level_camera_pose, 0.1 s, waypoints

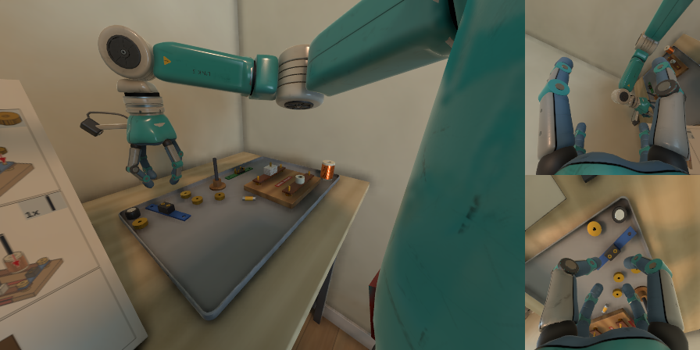R -212 154 339, -1 100 1, 39 0 92, 46, tips 0 -30 123, 30 0 123, 0 30 123, -29 0 123. L -193 -175 86, 38 7 92, 88 29 -38, 126, tips 0 73 123, 73 0 123, 0 -73 123, -73 0 123. Base. Head -51 24. Camera 250, 0 41 91, 100 0 0
R447539335499600501539500592046t500500500i500500500m500500500r500500500 L452456271538507592588529462126t500500500i500500500m500500500r500500500 B500500500 E500500

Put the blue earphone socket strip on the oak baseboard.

R444545333498600501539500592047 E501500
